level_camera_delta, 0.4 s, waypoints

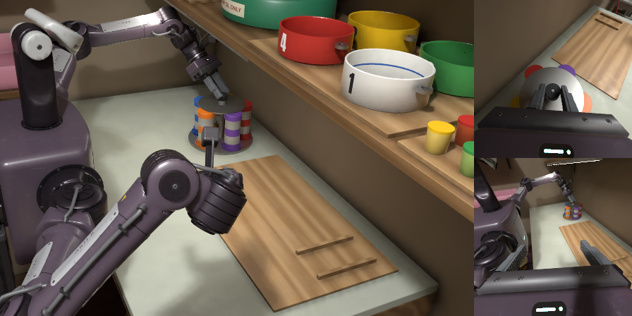R -50 500 799, -22 36 91, 97 0 23, 110. L -12 664 1559, 60 71 -37, -52 0 -85, 31. Base. Camera 827, 3 50 87, 100 -5 0

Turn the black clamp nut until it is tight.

R500500499 L502501500500525500515 B500500501
